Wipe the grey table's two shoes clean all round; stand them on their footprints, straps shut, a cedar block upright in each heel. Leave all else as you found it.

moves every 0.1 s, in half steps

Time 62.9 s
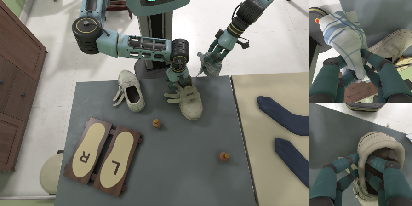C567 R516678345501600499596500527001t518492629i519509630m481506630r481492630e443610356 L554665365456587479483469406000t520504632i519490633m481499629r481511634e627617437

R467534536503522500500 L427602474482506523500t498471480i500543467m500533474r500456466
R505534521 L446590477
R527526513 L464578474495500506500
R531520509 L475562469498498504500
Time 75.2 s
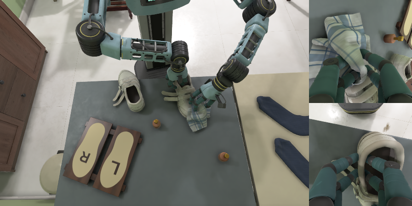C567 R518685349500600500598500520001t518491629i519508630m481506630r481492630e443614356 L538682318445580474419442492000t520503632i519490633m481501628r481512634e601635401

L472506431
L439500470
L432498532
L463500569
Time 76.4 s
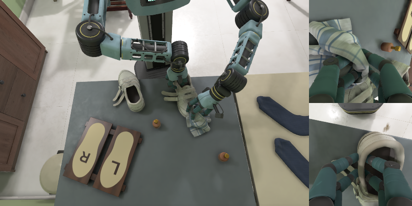C567 R518685349500600500598500520001t518491629i519508630m481506630r481492630e444613356 L532683311445580475419442491000t520503632i519490633m481501628r481512634e593634395

L530502572
L571504537
L568510475
L525510432
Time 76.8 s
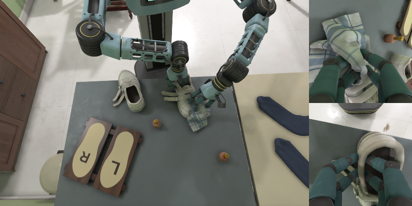C567 R518685349500600500598500520001t518491629i519508630m481506630r481492630e444614356 L538682318445580474419442492000t520503632i519490633m481501628r481512634e601635401

L472508431
L438500468
L433498531
L463500569t498472481
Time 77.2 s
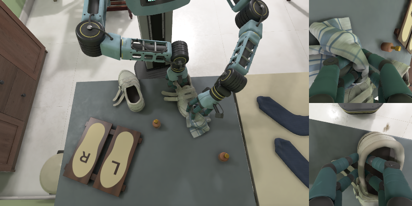C567 R518685349500600500598500520001t518491629i519508630m481506630r481492630e444613356 L532683311445580475419442491000t520503632i519490633m481501628r481512634e593634395

L529502571
L573504536
L568512475
L525510432
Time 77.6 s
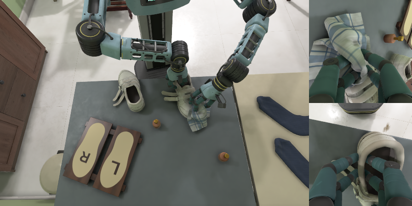C567 R518685349500600500598500520001t518491629i519508630m481506630r481492630e444614356 L537682319445580474419442492000t520503632i519490633m481501627r481513634e601635401

L471506432
L438500468
L433498531
L463500569
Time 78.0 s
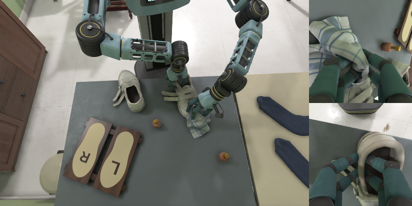C567 R518685349500600500598500520001t518491629i519508630m481506630r481492630e444613356 L532683311445580475419442491000t520503632i519490633m481501628r481512634e593634395

L529502571
L572504534
L568512475
L538512436
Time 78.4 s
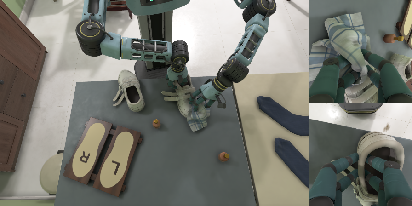C567 R518685349500600500598500520001t518491629i519508630m481506630r481492630e444614356 L538682318445580474419442492000t520503632i519490633m481501628r481513634e601635401

L511510440
hold
hold
hold
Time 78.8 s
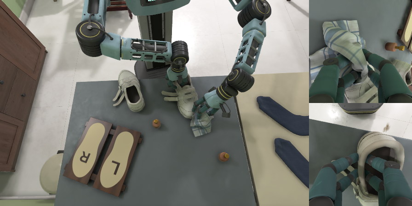C567 R518685349500600500598500520001t518491629i519508630m481506630r481492630e444614356 L540683311445580475419442491000t520503632i519490633m481501628r481512634e595634397

L500500500
hold
L515484504
L536464509t498473482i500542469m500529478r500455467
L564436523506492501500t498478487i500535478m500522486r500462476
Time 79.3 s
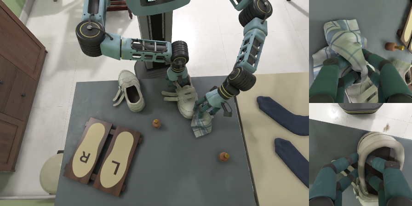C567 R518685349500600500598500520001t518491629i519508630m481506630r481492630e444613356 L541682311445580475419442491000t520503632i519490633m481501628r481512634e597633397

R498502501 L585418540514480505500t499484492i500527486m500514493r500470484
R498484501 L600412566527460510500t499483490i500529484m500516491r500469482
R501460502500504500500 L603414588541440515500t498480488i500533480m500520487r500465478
R514446509499526498500 L603420605548426519500t498477486i500536477m500523484r500461475
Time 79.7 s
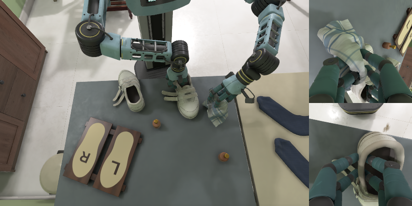C567 R518683349500600501598500519001t518491629i519508630m481506630r481492630e443613356 L557668320447580474426441469000t520503632i519490633m481501628r481512634e611628408

R528450519497552500500 L601422612552420521500t498475484i500539473m500526481r500458471
R544468523497576500500 L600426615554420523500t499473482i500542469m500529477r500456467
R552484521500590500500e556492502 L597428610554422523500t499472481i500543467m500530476r500454465e542474571
R558494515500594500500e560496504 L584438595547430520500e541460594
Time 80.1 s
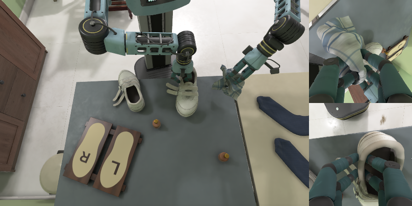C567 R525677352500600500598500482001t518491629i519508630m481506630r481492630e449610356 L574655339449581473459449425000t520503632i519490633m481501628r481512634e623622427

R560498508499596498500e559498507 L566450578539444516500
R557498501499596498500e560500508 L543466553524462510500
R557498493499596498500m500463468r500533478
R555496485499596498500
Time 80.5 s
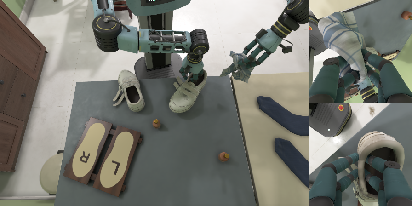C567 R535677353500600501574501432001t518491629i519508630m481506630r481492630e459610358 L584648349450582473485461409000t520503632i519490633m481501628r481512634e627617438

R554498479499596498500 Lt498476484i500538473m500526481r500459471
R549498472497596500500 L498500501501500502500t498481489i500531482m500519489r500466480
R545498467497596500500 Lt499485492i500525487m500513493r500472485
R539498462497596500500e551502520
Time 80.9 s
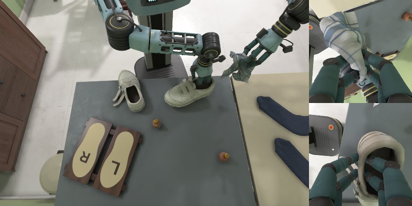C567 R543677349500600501532501405001t518491629i519508630m481506630r481492630e469612360 L584648349449582474485462409000t520503632i519490633m481501628r481512634e627616438

R532498459497596500500
R524498455497596500500 L497498502
R518496450497596500500
R510496449497596500500
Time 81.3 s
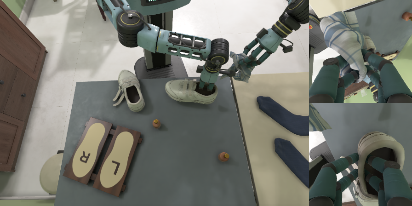C567 R550677341500600500469500405001t518491629i519508630m481506630r481491630e477613364 L584648349449582474485462409000t520503632i519489633m481500628r481512634e627616438

R504498448497596500500
R495498449497596500500
R488498452498596501500
R480498455500594500500e524500512
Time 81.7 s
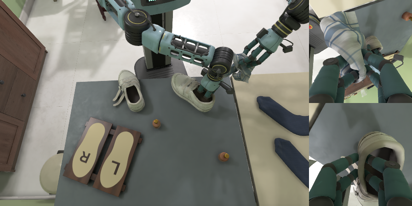C567 R550677332500600500423500436001t518491629i519508630m481506630r481491630e482614367 L584648349449582474485462409000t520503632i519489633m481500628r481512634e627616438

R474498460500592500500
R469510468498578501500
R466524477498562501500
R463534487498538501500
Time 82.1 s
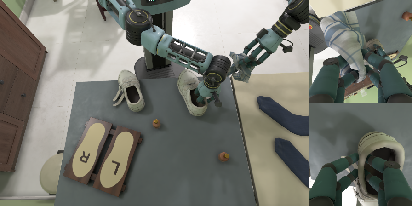C567 R546679325500600500402500479001t518491629i519508630m481506630r481491630e482615367 L584648349449582474485462409000t520503632i519489633m481500628r481512634e627616438

R463532493
R460526496
R463520497
R470512499503500500500
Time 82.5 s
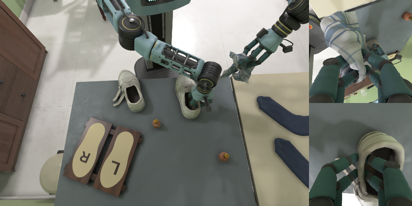C567 R541684324500600499401500487001t518491629i519508630m481506630r481491630e475617363 L584648349449582474485462409000t520503632i519490633m481500628r481512634e627616438

hold
hold
hold
hold
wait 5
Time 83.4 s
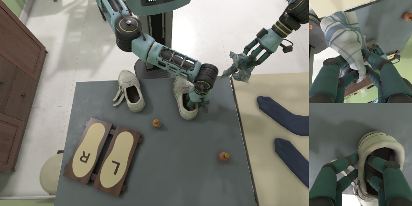C567 R539685323500600500401500488001t518491629i519508630m481506630r481491630e473617363 L584648349449582474485462409000t520503632i519490633m481500628r481512634e627616438

R498498504500500500500t500513494i500475484m500471480r500525486
Rt500504499i500492497m500491496r500508497
Rt500499500i500501500m500501500r500499500
Rt500497500i500503500m500503500r500497500
Rt500495500i500505500m500506500r500494500
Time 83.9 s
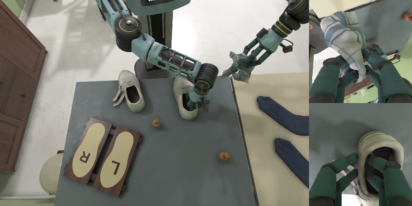C567 R539685324500600500401500487006t518489630i519511630m481509631r481489631e473617363 L584648349449582474485462409000t520503632i519490633m481500628r481512634e627616438

Rt500480501i500519500m500522499r500479500
Rt500482501m500521500r500481500
Rt500488501m500515500r500487500
Ri500506500m500506500
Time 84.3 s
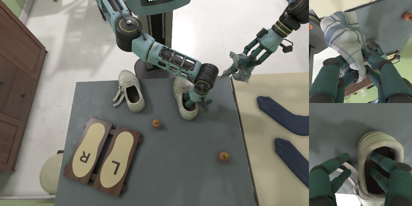C567 R539685324500600500401500488041t518471631i519528631m481528631r481471631e473617363 L584648349449582474485462409000t520503632i519490633m481500628r481512634e627616438

hold
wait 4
R497492502
R497468502
R488444501
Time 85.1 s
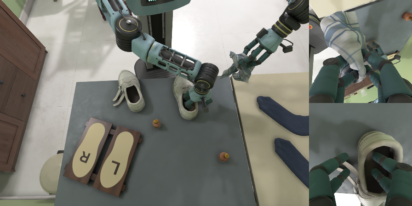C567 R539684324500600500401500488044t518470631i519530631m481530631r481470631e473616362 L584648349449582474485462409000t520503632i519490633m481500628r481512634e627616438

R456432497500498500500e449460477
R424438493500496500500e416456472 Le500498497
R404460490500496500500
R410482491
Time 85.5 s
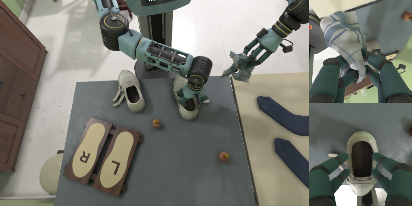C567 R529674322500600499401500486044t518470631i519530631m481530631r481470631e461610358 L584648350449582474485462409000t520503632i519489633m481500628r481512634e627616438

R439494495
R470498499
R490498503501498502500
hold
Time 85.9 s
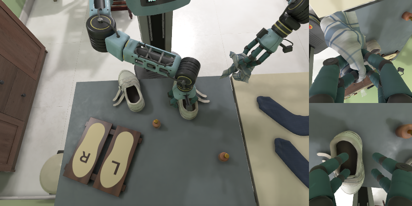C567 R522673321500600499401500485044t518470631i519530631m481530631r481470631e454609357 L584648349449582474485462409000t520503632i519489633m481500628r481512634e627616438

hold
hold
R498500501
hold
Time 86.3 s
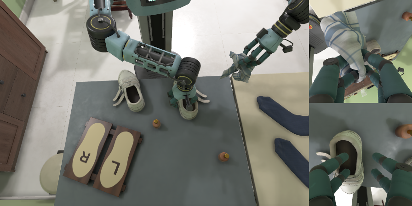C567 R522673321500600500401499485044t518470631i519530631m481530631r481470631e454609357 L584648349449582474485462409000t520503632i519489633m481500628r481512634e627616438

hold
hold
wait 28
R496516501502502499500t500503500i500498500m500498500r500502500
R496534501502504499500t500505500i500496500m500495500r500505500
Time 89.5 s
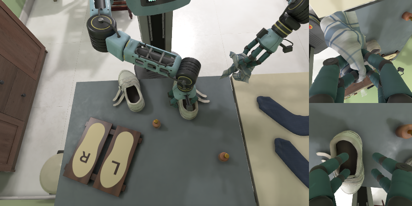C567 R522674321500600500401500485043t518471631i519530631m481530631r481470631e454609357 L584648349449582474485462409000t520503632i519489633m481500628r481512634e627616438

R496546501t500505500i500496500r500505500
R497546502t500505500i500496500m500495500r500505500
R497544502t500505500i500496500m500495500r500505500
R497542502t500505500i500496500m500495500r500505500
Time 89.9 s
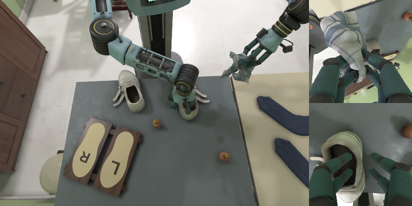C567 R522681321500600501401500486032t518477631i519525631m481524631r481476631e455613357 L584648349449582474485462409000t520503632i519489633m481500628r481512634e627616438

R497530502t500505500i500496500m500495500r500505500
Rt500505500i500496500m500495500r500505500
Rt500505500i500496501m500495500r500505500
Rt500505500i500496501m500495500r500505500
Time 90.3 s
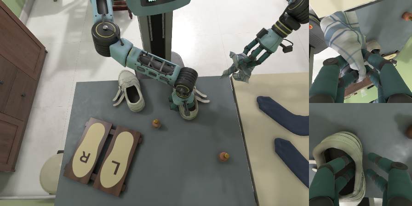C567 R522685321500600501401500486022t518483631i519521631m481519631r481481631e455615357 L584648349449582474485462409000t520503632i519489633m481500628r481512634e627616438

Rt500505500i500496500m500495500r500505500
R498498501t500505500i500494500m500495500r500505500
Rt500501500i500494500m500495500r500505500
Ri500495500m500495500r500505500
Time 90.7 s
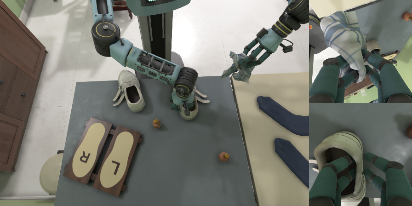C567 R522685321500600500401500486010t518488631i519514631m481512631r481488631e455615357 L584648349449582474485462409000t520503632i519489633m481500628r481512634e627616438

Ri500495500m500495500r500505500
Ri500494500m500501500r500505500
Ri500495500m500501500r500505500
Rt500502499i500499499m500498499r500502499
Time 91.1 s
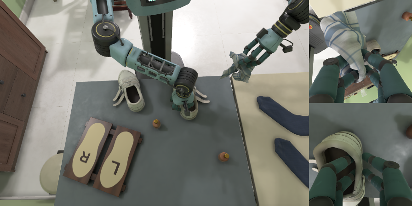C567 R522685321500600500401500486007t518487632i519510632m481511632r481492632e455615357 L584648349449582474485462409000t520503632i519489633m481500628r481512634e627616438

Rt500512495i500484492m500482492r500516492
Rt500521489i500471481m500469482r500529481
Rt500526485i500463473m500463473r500536472
hold
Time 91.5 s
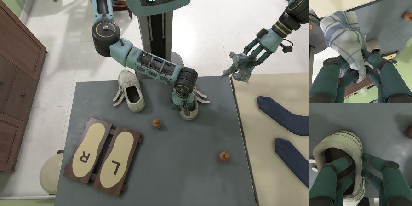C567 R522685321500600500401500486002t518490630i519508630m481508630r481494631e455615357 L584648349449582474485462409000t520503632i519489633m481500628r481512634e627616438

Rm500465474
Rt500524486i500465474
R497498502499500498500
hold
R497500502 L489504495
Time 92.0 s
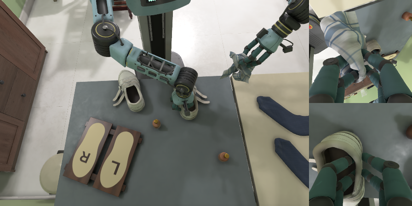C567 R522685321500600500401500487002t518490630i519508630m481508630r481494631e455615357 L584648349449582474485462409000t520503632i519489633m481500628r481512634e627616438

R497504502 L473518483502502499500
R498508501 L451538466502506499500
L428556448500508500500
L410570434500508500500t499484491i500527485m500516491r500471484
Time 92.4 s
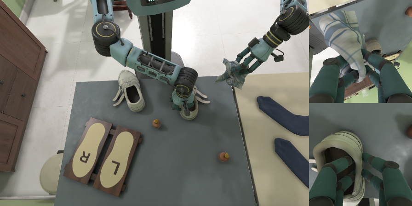C567 R522686321500600500401500487002t518490630i519508630m481508630r481494631e455616357 L577653345449582476483462409000t520503632i519489633m481500628r481512634e625618431

L400578427500510500500t499481489i500531482m500519488r500467480
L398580423500510500500t499479487i500534478m500523485r500463477
L400580427497510500500t499476485i500538475m500526482r500460473
L414580439t499474483i500540471m500528478r500457469
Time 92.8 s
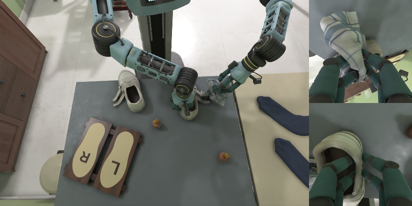C567 R522686321500600500401500487002t518490630i519508630m481508630r481494631e455616357 L559669330447582480476463410000t520503631i519490633m481500628r481512634e617625415

L433580455497504500500t499472481i500543467m500531475r500455465
L452574468
L463566473
L469550471503494500500
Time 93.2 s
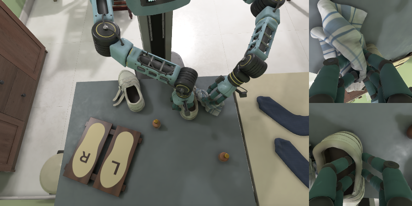C567 R522686321500600500401500487002t518490630i519508630m481508630r481494631e455616357 L551681324446582480475462411000t520503631i519490633m481500628r481512634e609631407

L473536470507484503500t499474483i500540471m500529479r500457469
L477522472517470507500t499473482i500542469m500530477r500456467
L484512477530454511500t499472481i500543467m500531475r500455465
L486506481539440513500t499477485i500537475m500525482r500461473
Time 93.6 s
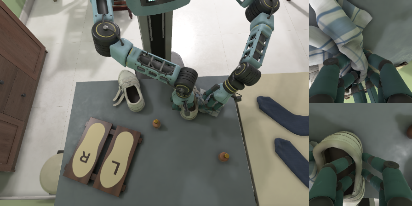C567 R522686321500600500401500487002t518490630i519508630m481508630r481494631e455616357 L548685319446582480494473404000t520503631i519490633m481500628r481512634e604633402

L487502482546430516500t499482491i500529484m500518490r500468482
L488502484547426518500m500517490r500469482
L490502483547426518500t499480489i500533480m500521487r500465479
L489502485542432514500t499478486i500536476m500524483r500462475
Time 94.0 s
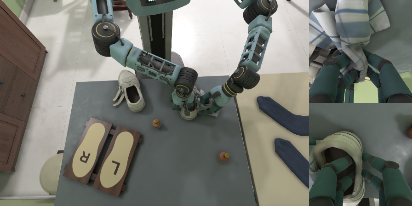C567 R522686321500600500401500487002t518490630i519508630m481508630r481494631e455616357 L546686316446582480537501407000t520503632i519489633m481500628r481512634e601632400

L491502487535444511500t499476484i500539473m500527480r500459471
L493500490525462507500t499477485i500538474m500526481r500460473
L496500495514480505500t499482490i500530483m500519489r500468482
Lt499485492i500526486m500514492r500473485
